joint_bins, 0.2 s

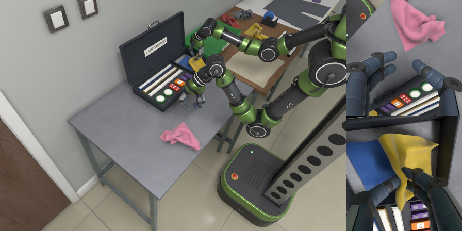R joints -16 41 62 -10 -68 -163, 728 -52 885, -8 0 -100, -100 0 8, 0, tips 0 -12 145, 12 3 147, -12 4 147. L joints 19 9 131 -17 -103 -162, 459 383 991, 0 0 -100, 69 72 0, 24, tips 0 21 145, 12 -20 146, -12 -20 146. Torso joints 598. Base. Camera 115 1000 1761, 37 -52 -77, -77 -63 5

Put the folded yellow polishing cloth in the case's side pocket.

128 133 114 125 138 130 0 128 128 128 128 128 128 128 128 128 128 128 128 128 128 128 50 128 128 128 128 128 128 128 128 128 128 128 128 128
